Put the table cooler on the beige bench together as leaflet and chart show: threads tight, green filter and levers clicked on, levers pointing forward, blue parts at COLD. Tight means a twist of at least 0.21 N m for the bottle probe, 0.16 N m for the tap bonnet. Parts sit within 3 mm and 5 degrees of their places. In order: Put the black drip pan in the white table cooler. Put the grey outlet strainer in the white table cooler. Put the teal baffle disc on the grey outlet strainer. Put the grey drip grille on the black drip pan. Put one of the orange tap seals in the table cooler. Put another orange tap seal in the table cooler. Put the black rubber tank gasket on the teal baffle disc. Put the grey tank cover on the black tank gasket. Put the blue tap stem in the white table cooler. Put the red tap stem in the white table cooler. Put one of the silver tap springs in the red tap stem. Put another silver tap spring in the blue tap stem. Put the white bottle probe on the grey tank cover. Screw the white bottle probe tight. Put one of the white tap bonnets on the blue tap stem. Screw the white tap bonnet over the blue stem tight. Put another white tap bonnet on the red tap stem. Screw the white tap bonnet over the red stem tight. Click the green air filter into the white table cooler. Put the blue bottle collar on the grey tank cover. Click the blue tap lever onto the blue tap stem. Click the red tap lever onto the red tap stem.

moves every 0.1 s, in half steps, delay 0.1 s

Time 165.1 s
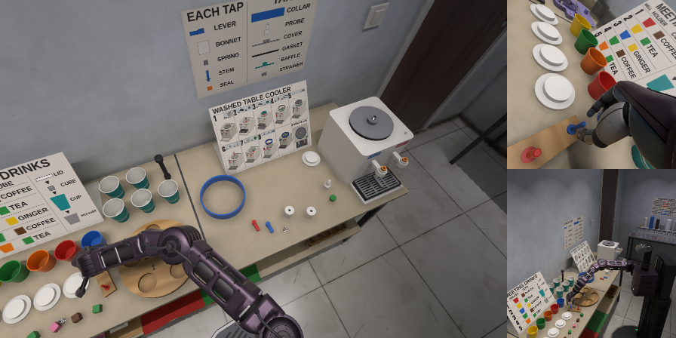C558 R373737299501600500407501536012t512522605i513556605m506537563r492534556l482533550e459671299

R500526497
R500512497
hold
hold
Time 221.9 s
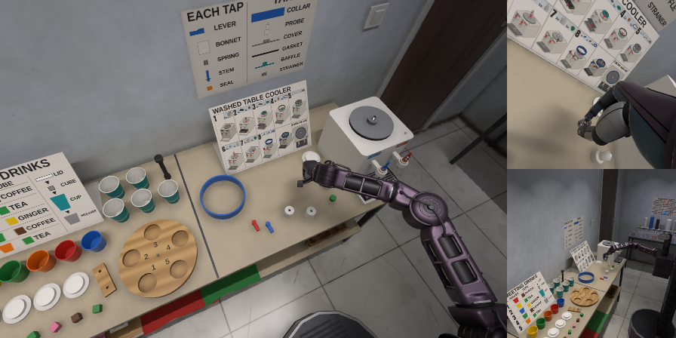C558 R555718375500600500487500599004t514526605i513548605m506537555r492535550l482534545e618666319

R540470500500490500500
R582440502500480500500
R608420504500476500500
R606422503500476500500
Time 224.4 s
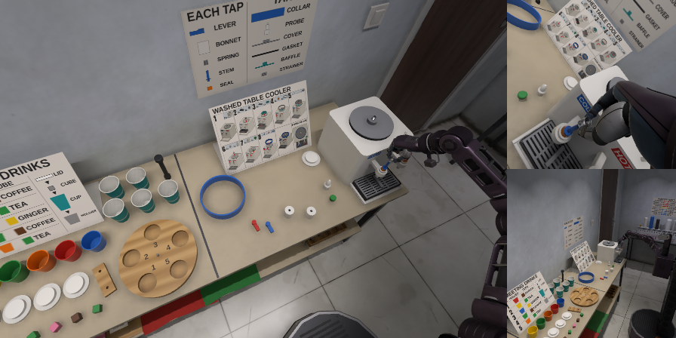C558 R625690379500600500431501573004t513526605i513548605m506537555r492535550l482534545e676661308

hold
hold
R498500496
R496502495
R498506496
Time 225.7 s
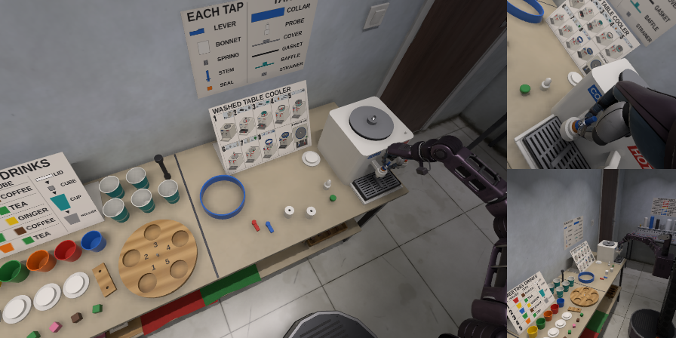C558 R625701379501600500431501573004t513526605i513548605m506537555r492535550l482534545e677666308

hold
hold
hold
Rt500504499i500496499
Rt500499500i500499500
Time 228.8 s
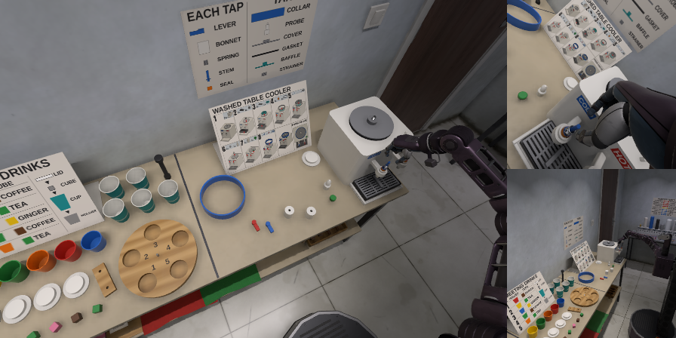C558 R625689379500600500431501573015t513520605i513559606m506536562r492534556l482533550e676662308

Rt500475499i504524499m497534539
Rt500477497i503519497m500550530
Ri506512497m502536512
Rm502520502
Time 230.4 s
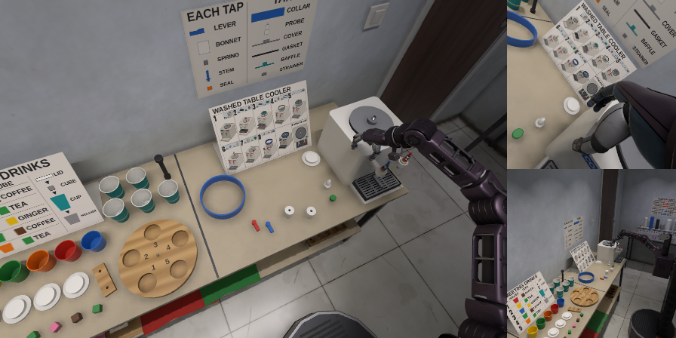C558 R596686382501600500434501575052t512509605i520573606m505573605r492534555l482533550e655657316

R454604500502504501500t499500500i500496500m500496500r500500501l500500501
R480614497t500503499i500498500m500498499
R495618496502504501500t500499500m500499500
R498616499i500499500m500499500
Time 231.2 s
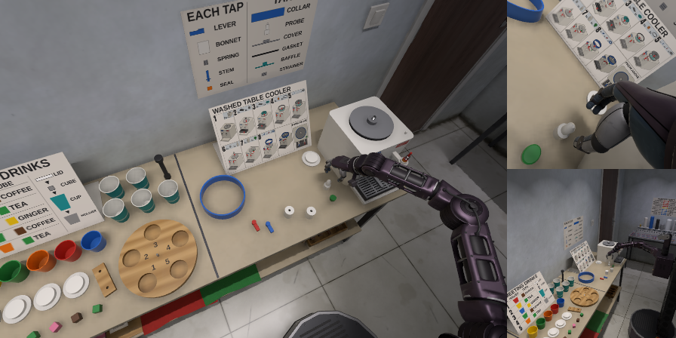C558 R585727382500600500437500578044t512511605i520568605m505568605r492534556l482533550e649673320

hold
hold
hold
R497522500
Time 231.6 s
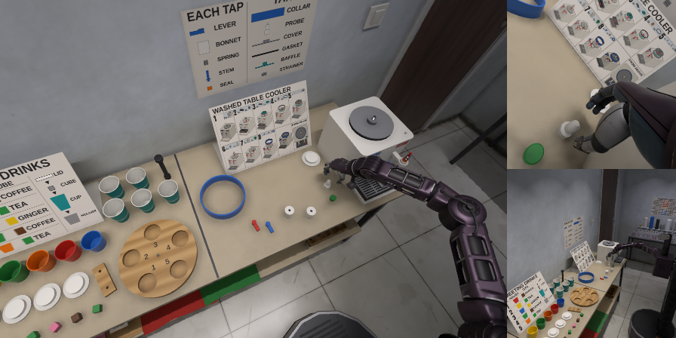C558 R585729382500600500437500578044t512511605i520567605m505568605r492534556l482533550e649674320

R494544501499502502500
R494554501
R498552499500500500500
R500548497
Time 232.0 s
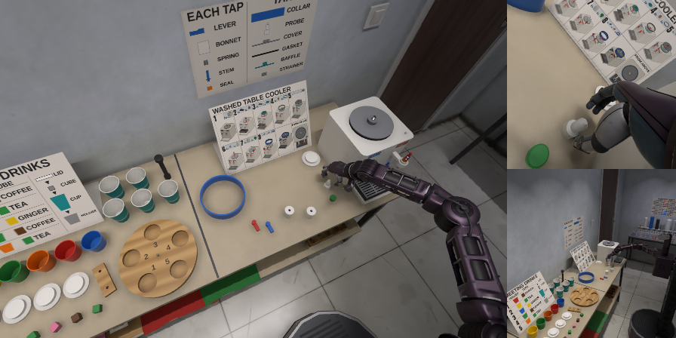C558 R584736383500600499438500578044t512511605i520567605m505568605r492534556l482533550e647678321

R500544497
R498534499
R498522499
R500508497
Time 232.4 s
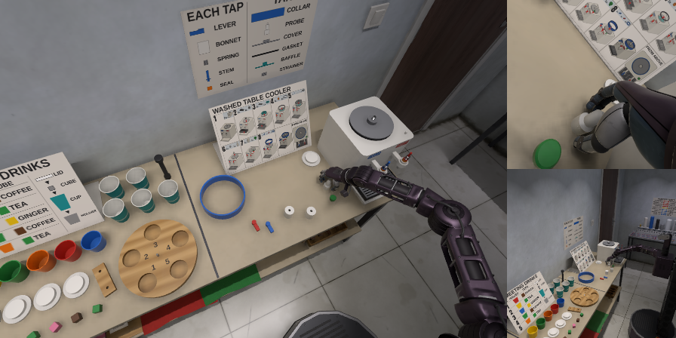C558 R584745383500600499437500578044t512511605i520567605m505568605r492534556l482533550e646683321

R500502497
R500500497
hold
hold
Rt500505500i500495500m500495500
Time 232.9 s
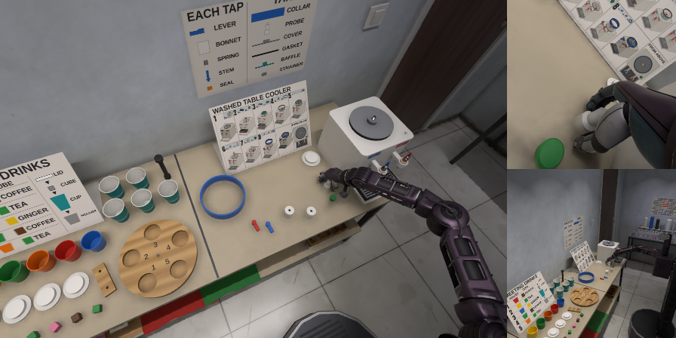C558 R584747383500600500437500578044t512511605i520567605m505568605r492534556l482533550e645684321

hold
Rt500505500i500495500m500495500
Rt500505500i500495500m500495500
Rt500505500i500495500m500496500
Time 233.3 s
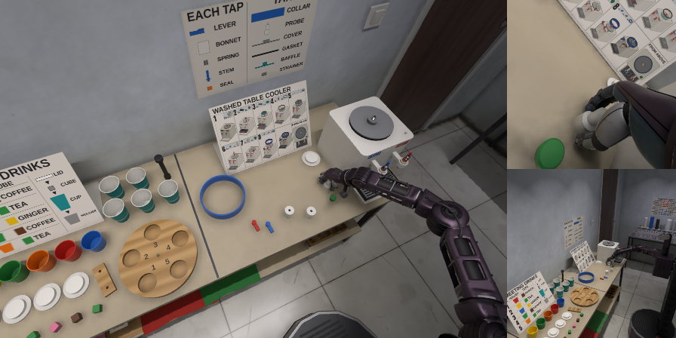C558 R584747383500600500437500578034t512516605i520562605m505562605r492534556l482533550e645684321

Rt500505500i500495500m500495500
Rt500505500i500495500m500496500
Rt500505500i500495500m500496500
Rt500501500i499500500m500495500
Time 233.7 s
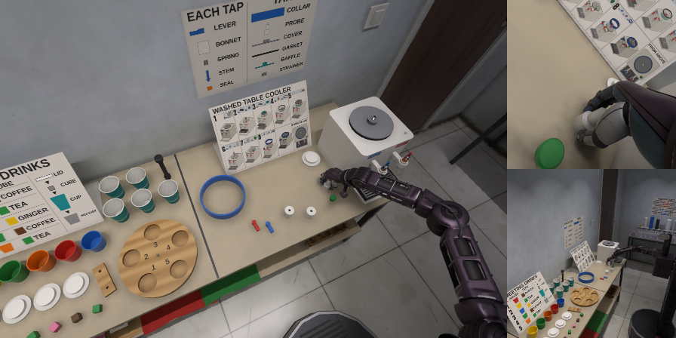C558 R584747383500600500437500578023t512521605i520557606m505557605r492534556l482533550e645684321

Rt501505498i499497499m500499499
Rt501514496i499494498m500496498r500500498l500500499
Rt502518495i499492498m500495498l501500498
Rt501516496m500494498r500500497
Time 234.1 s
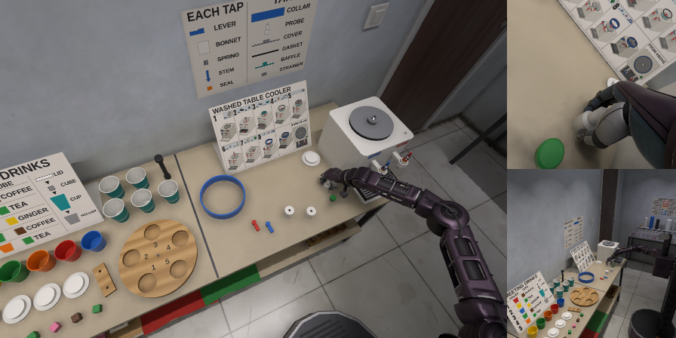C558 R584747383500600500437500578022t512522604i520556605m505556605r492534555l482533550e645684321

Ri499492498l501500498
Rt501514496i499491498r500500498l500500498
Rr500500498l500500498
hold
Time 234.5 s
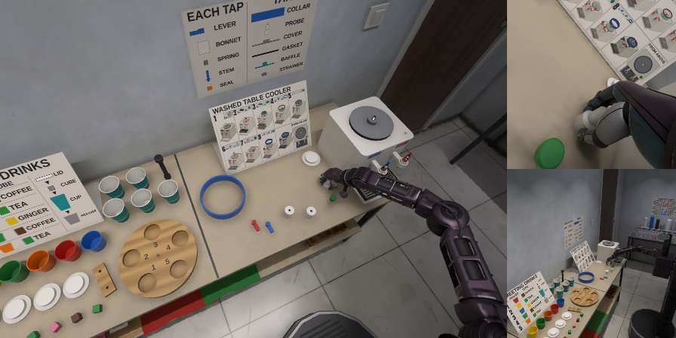C558 R584747383500600500437500578021t512523604i520556606m505556605r492533552l482533547e645684321

R500496497m500493497r500500498l500500498
R500488497
R500474497r500500498l500501498
R496456492500492500500
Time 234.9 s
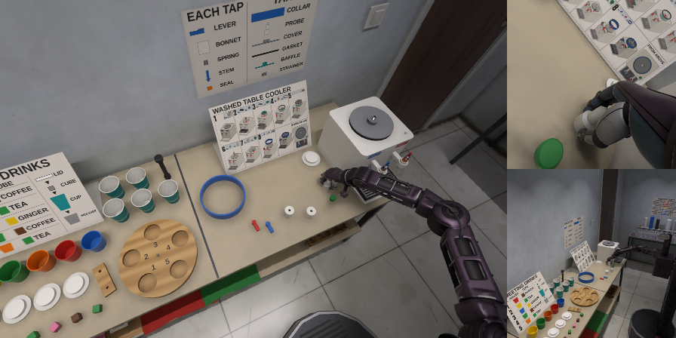C558 R584745383500600500437500578021t512523604i520556606m505556605r492533550l482533545e646684321

R492444484500482500500e512472501
R483448469500466500500m500494498r500501499l500501499e513474500
R477458457500452500500
R476468452500446500500t502516496m500493498
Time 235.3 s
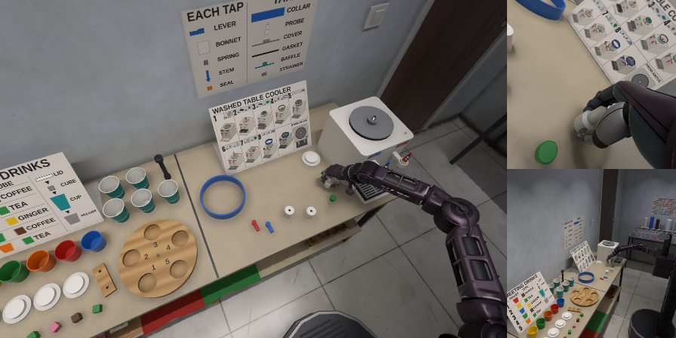C558 R582736379500600500425500566021t512523604i520556606m505556605r492534548l482535543e648679320

R475470451500444500500t502518495i499490497r500501499
R472470451500442500500t502520494i498489497m500491497
R472470451500442500500t503520493i498488496
R475470451499444502500r499501499
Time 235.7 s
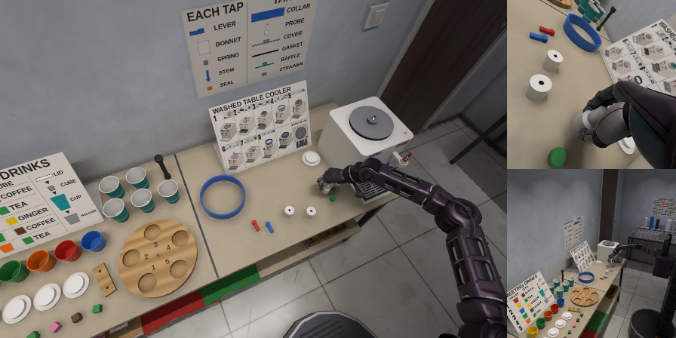C558 R577730369500600500405500532020t512523604i520556606m505556605r492535547l482535543e649679320

R475472453497448500500m499491496
R485482471498466499500
R493492487500486500500
hold
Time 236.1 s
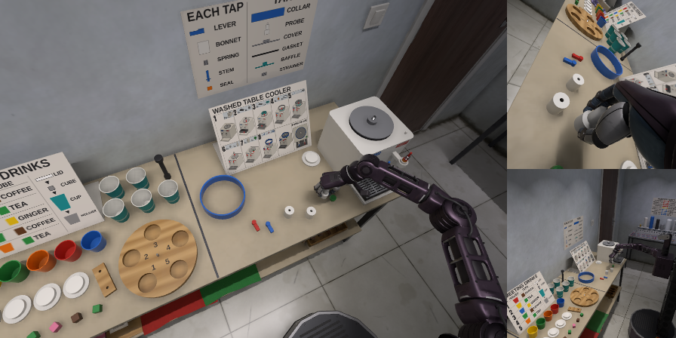C558 R573725362500600500400500503020t513523604i520555605m504555605r491536547l482535543e646679321

hold
R500500497
R500498497
R500490497e499486502
R498478499e500472500
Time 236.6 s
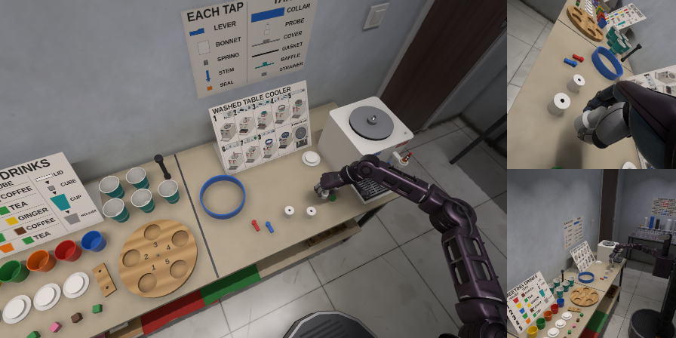C558 R573725362500600500400500502020t513523604i520555605m504555604r491536547l482535543e646680321

R498468499e497468500
R500458497e498464499
R500450497e500454500
R500442497e500448500
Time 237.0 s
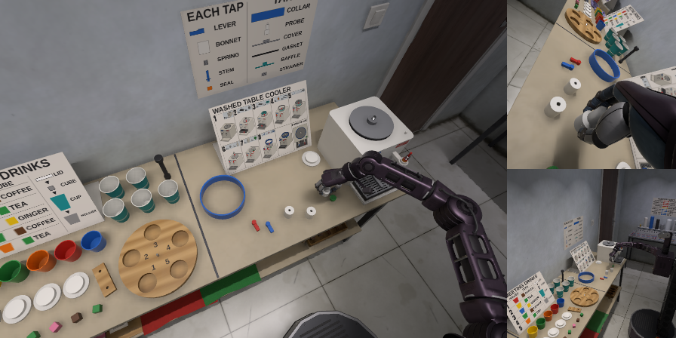C558 R573719362500600500400500502020t513523604i520555605m504555604r491536547l482535543e646673321

R498444496e499448502
R498450496e499452502
R500454497e497456500
R498454499e497456500
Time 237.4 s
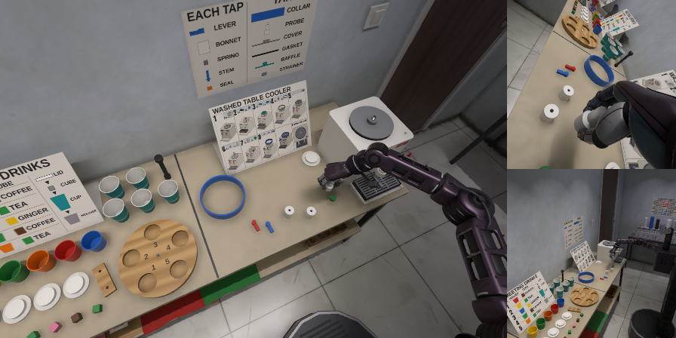C558 R573709362500600500400500502020t513523604i520555605m504555604r491536547l482535543e646663321

R498452499e497454500
R500452497t501520493r500501500e500454500
R500452497e500454500
R500450497e500452500
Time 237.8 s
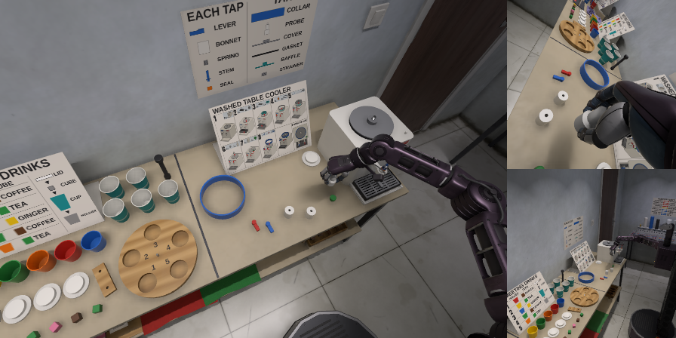C558 R573699362500600500400500502020t512523604i520555605m504555604r491536547l482535543e646653321

R500448497e500450500
R500450497e500450500
R500450497e500452500
R498450496e497452500
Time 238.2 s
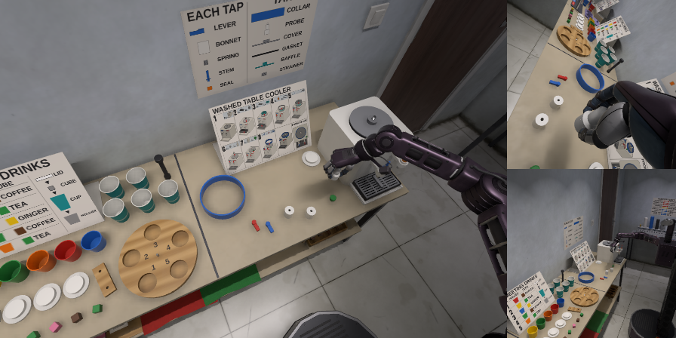C558 R573689362500600500400500502020t511523604i520555605m504555605r491536547l482535543e646643321

R498450496e497452500
R498450496e499452502
R500458497e500460500
R500456497e500458500
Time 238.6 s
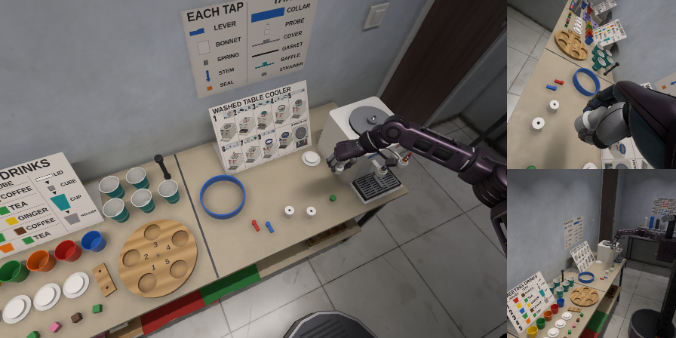C558 R573679362500600500400500502020t511523604i520555605m504555605r491536547l482535543e646633321

R500456497e498456499
R500458497e497456500
R500470497e500466500
R497480498t503520494e496478502
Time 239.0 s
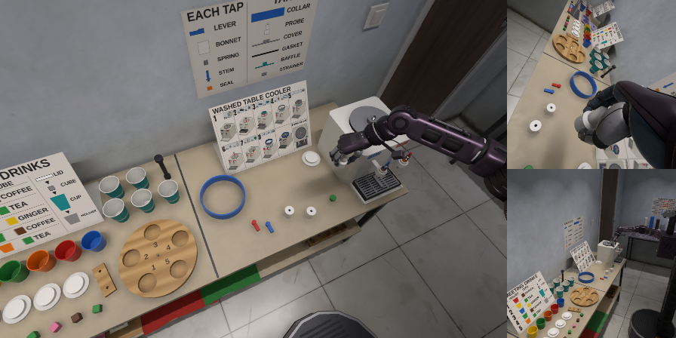C558 R573671362500600500400500502020t511523604i520555605m504555605r491536547l482535543e646625321

hold
R500496497
hold
R500496497
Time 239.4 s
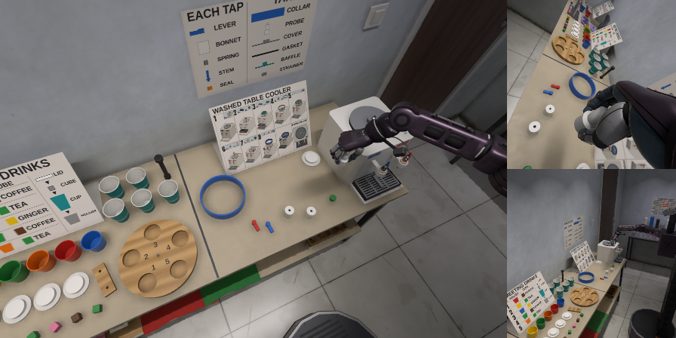C558 R573669362500600500400500502020t512523604i520555605m504555604r491536547l482535543e646622321

hold
hold
B501498500
B505492500
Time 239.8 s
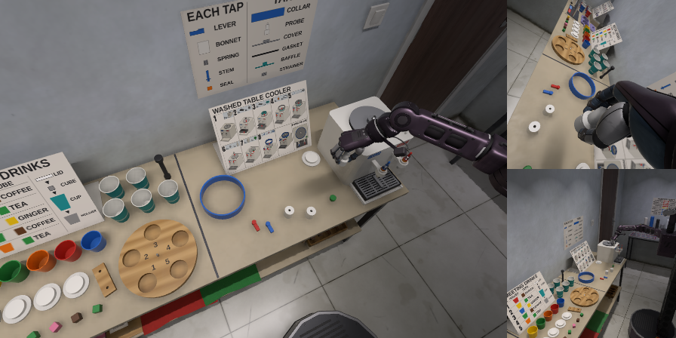C558 R573668362500600500400500502020t512523604i520555605m504555604r491536547l482535543e646622321

B510483500
B515475501
B519467501
B523460501
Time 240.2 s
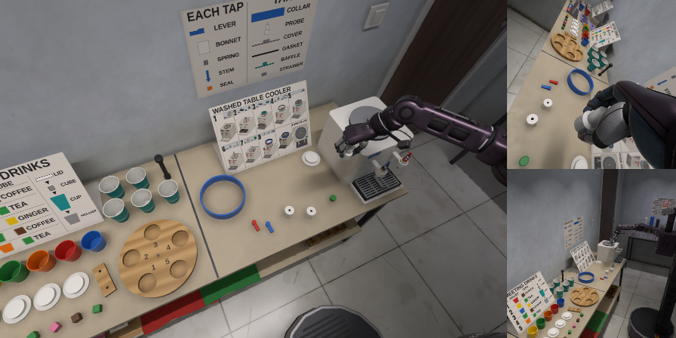C558 R578668370500600500400500502020t512523604i520555605m504555604r491536547l482535543e651622327

B527454501
B530450501
B532446501
B533444502
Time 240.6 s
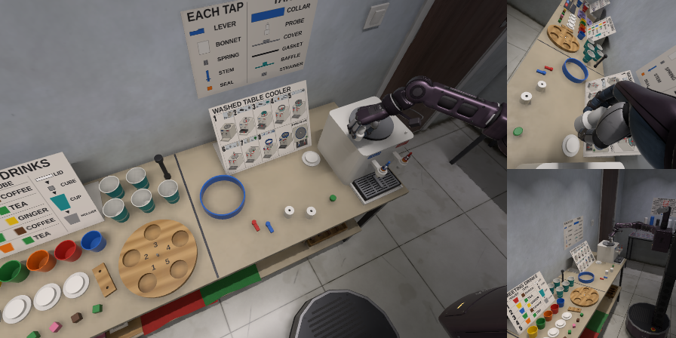C558 R592668389500600500400500502020t512523604i520555605m504555604r491536547l482535543e664622346

B534442502
B534442501
B534442501
B532445501
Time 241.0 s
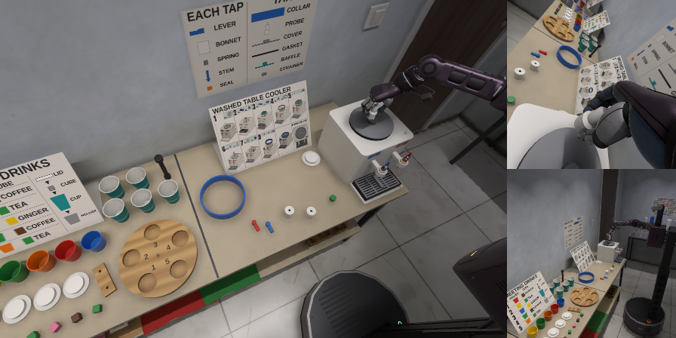C558 R609668414500600500400500502020t512523604i520555605m504555604r491536547l482535543e680622370

Rt504521493i498488496m501492497 B530449502
B528453502
B524459501
B520465500
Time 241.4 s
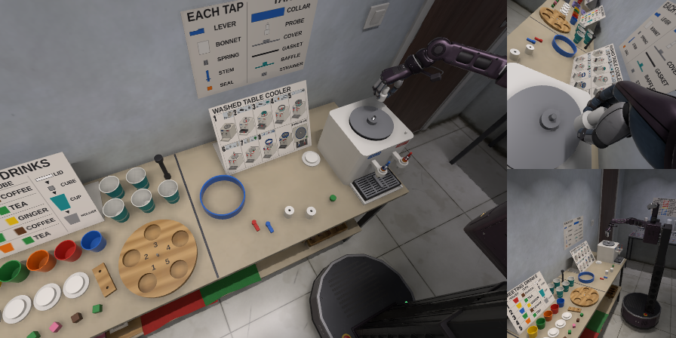C558 R623669435500600500400500501020t513523604i520555605m505555605r491536547l482535543e695622392

B516472500
B512480501
B507489501
hold
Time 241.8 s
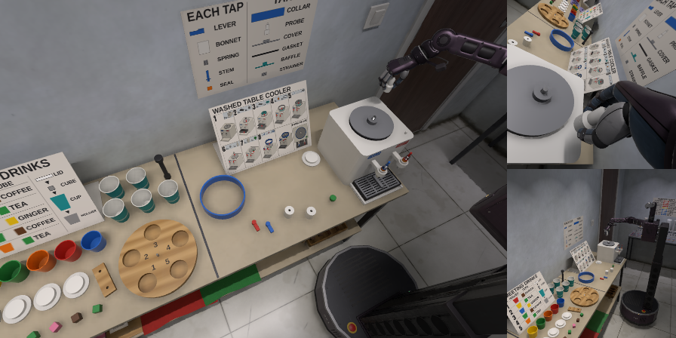C558 R631669445500600500400500501020t513523604i520555605m505555605r491536547l482535543e704622404

hold
hold
hold
hold
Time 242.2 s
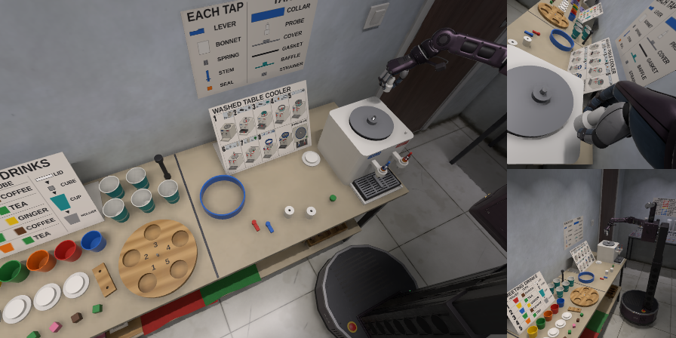C558 R630668445500600500400500501020t513523604i520555605m505555605r491536547l482535543e704622405

hold
hold
hold
R490502477500478500500
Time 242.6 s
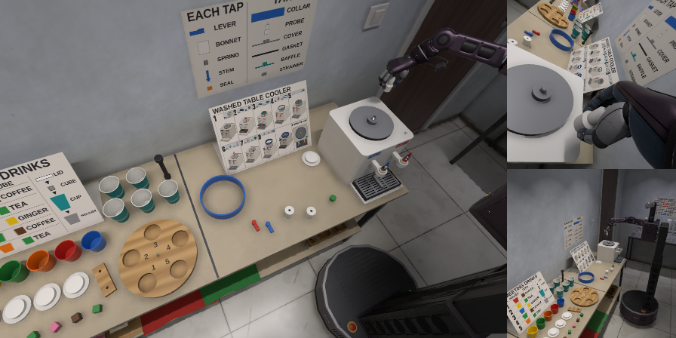C558 R630668445500600500400500501020t513523604i520555605m505555605r491536547l482535543e704622405

R482506458500456500500
R474508448497444500500
R473508447497442500500
R473508447497442500500e457504500
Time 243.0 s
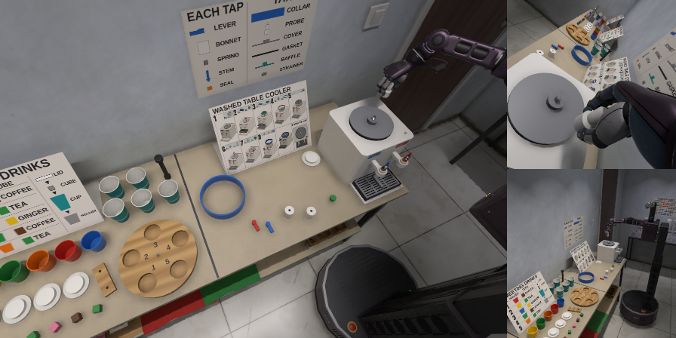C558 R627670438500600499404499472020t513523604i520555605m506555605r491536547l482535543e700624405

R474510448498442499500e453492499
R474510448498444499500e451488498
R476514449497446500500e448488498
R482526461499460502500e457496500
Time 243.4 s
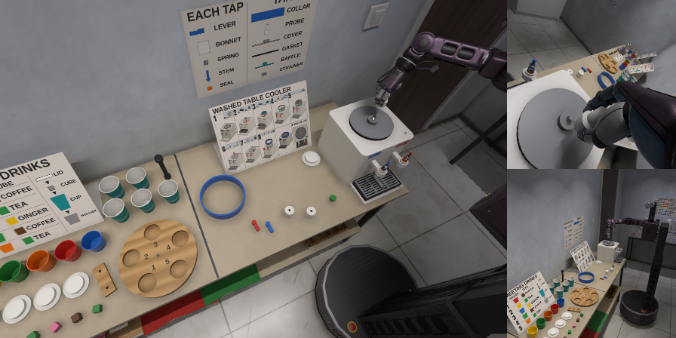C558 R622672427500600497423499436020t513523604i520555605m506555605r491536547l482535543e691624405

R488536476500476500500e468506499
R494528488500488500500e482504497
Re490504500
hold
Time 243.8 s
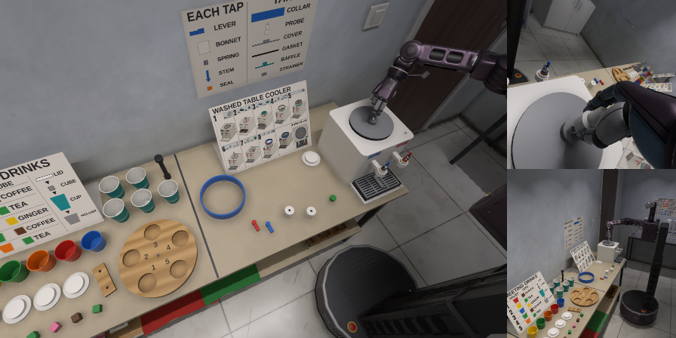C558 R620678423500600497435498424020t513523604i520555605m506555605r491536547l482535543e684624405

hold
R500498497
R500502497
R498508499501500498500
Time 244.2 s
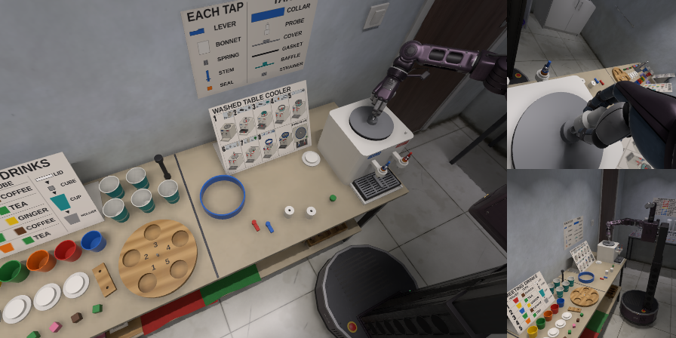C558 R620678423500600497435498424020t513523604i520555605m506555605r491536547l482535543e684624405

R497512500
R496512499501500498500
R497510498
R500510497
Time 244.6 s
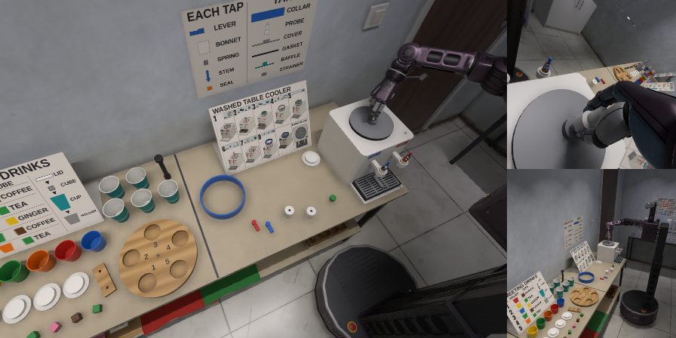C558 R619680424501600497435499424020t513523604i520555605m506555605r491536547l482535543e683625404

R500510497
R500510497
R498510496
R498510496
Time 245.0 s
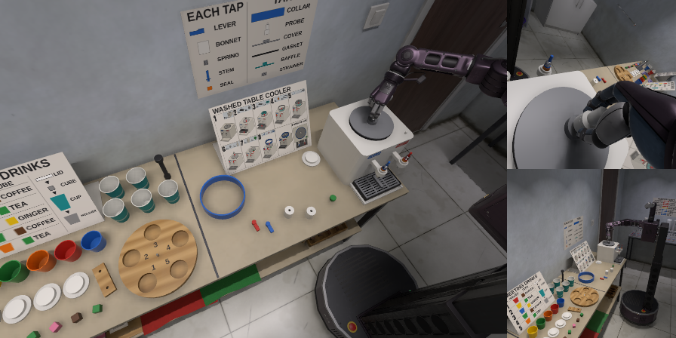C558 R619683424501600497435499424020t513523604i520555605m506555605r491536547l482535543e683626404

R500506497
R500502497
Rt502520493
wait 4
R500502497
hold
hold
